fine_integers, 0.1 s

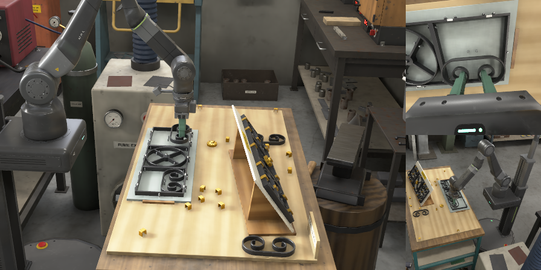R 529 18 55, 0 0 -100, -1 100 0, 32. Base. Camera 641 -1632 858, -2 90 -44, 100 4 3
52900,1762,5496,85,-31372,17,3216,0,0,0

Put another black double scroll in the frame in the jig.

52936,1940,4940,-54,-31441,-8,2009,-2,-2,0
